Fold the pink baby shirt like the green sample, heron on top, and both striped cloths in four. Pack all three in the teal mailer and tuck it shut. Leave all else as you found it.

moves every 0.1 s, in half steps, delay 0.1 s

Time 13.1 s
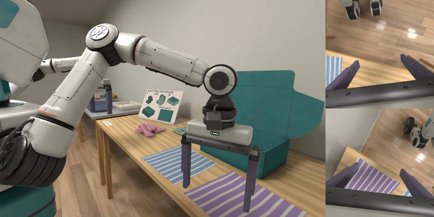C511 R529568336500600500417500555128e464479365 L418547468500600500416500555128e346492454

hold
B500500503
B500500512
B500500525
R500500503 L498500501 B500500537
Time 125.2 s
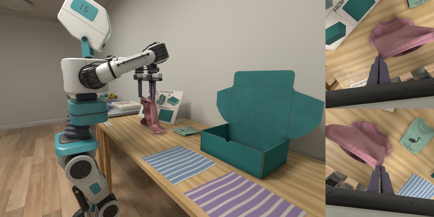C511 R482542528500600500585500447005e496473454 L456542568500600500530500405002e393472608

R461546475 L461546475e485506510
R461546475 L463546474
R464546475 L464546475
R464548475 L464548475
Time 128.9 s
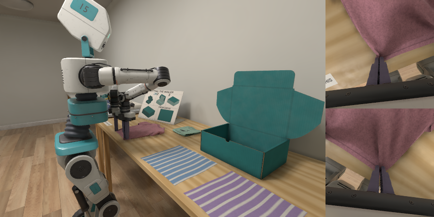C511 R443598502499600500585500447005e499500462 L416598542500600500530500405003e401499609

R508502494499500498519 L499502506500498500509
R508504494 L498500507
R508504494498500501523e501494494 L498500507500500500515
R508502494 L499500506
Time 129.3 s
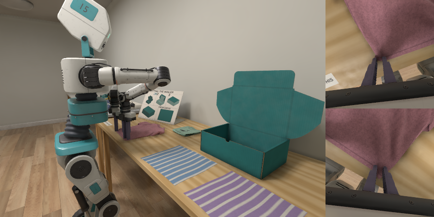C511 R444598501500600500585500448029e500499461 L416598544500600500531500405022e400499610

L499500506
R503504497
R503504497 L500500500
hold
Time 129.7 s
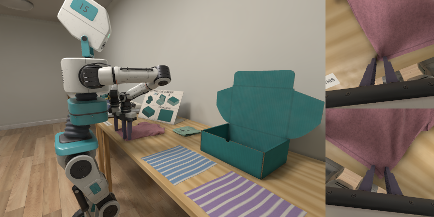C511 R445598501499600500585500448029e500498460 L416598544500600500531500405022e399499611

hold
R503492497 L500488500
R505478496 L500474503e494476502
R509458498 L502456506e487460506
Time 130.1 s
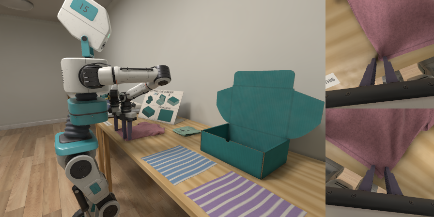C511 R445596500499600499585500448029e500497459 L416596544500600500531500405022e399496611

R512442498 L504442507e481452505
R515438503500502500500 L507438512
R519440505 L513442515
R525444508500504500500 L520444518
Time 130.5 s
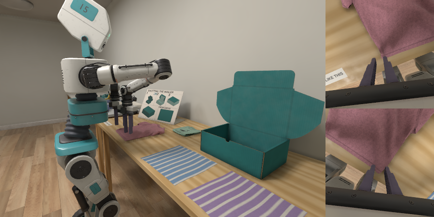C511 R448584500499600500585500447029e500488453 L417584547500600500531500405022e393486612

R531446513 L526446523500498500503
R538448518499506498500 L530448527
R542450520499508498500 L535448531500498500500
R547452523500508500500e495472475 L541452534
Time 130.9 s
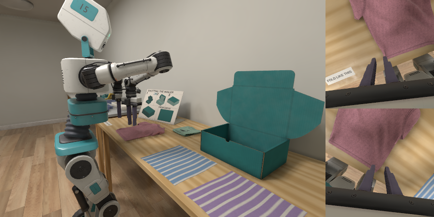C511 R454573503500600500583500444029e500482448 L422573551501600500532499405022e387481614

R551454528500508500500 L546454537501496502500
R558456533500510500500 L554456541e495482497
R562460537500512500503 L557460544500496500504e498480494
R566464539500512500500 L562464547500496500500
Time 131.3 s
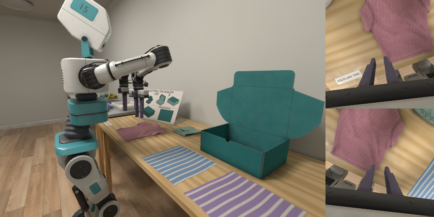C511 R467562510499600500578500438029e499477444 L434561560500600500534500406029e384476613

R571466543499512498500 L567468551502496499500
R578470548499514498500 L574472556502494499500
R576474549502514499500 L574476556500494500503
R559484537502512499500 L557484541
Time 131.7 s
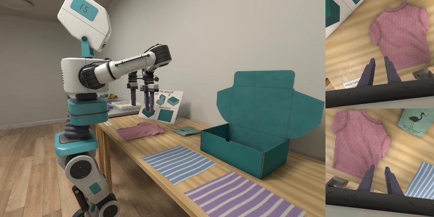C511 R484554519499600499571500430032e499477447 L450554572500600499538500407032e388475612

R537492524 L536490525502498499500
R516496510499504498500 L516496513
hold
R500500500502500499500
